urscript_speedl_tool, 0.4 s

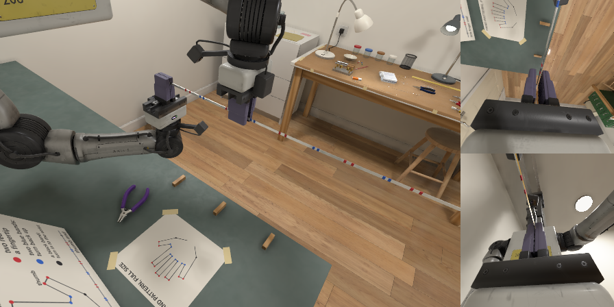R -127 265 551, 0 -100 0, 58 0 82, 0. L 44 262 428, 0 100 0, 59 0 81, 9. Camera 632, 6 65 76, 100 -9 0

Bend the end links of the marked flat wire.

speedl(in_tool([0.003, -0.001, 0.000, 0.00, 0.00, 0.00]), a=5) # right
rq_move(255) # right
speedl(in_tool([0.010, -0.001, -0.048, 0.00, 0.00, 0.00]), a=5) # left
rq_move(230) # left
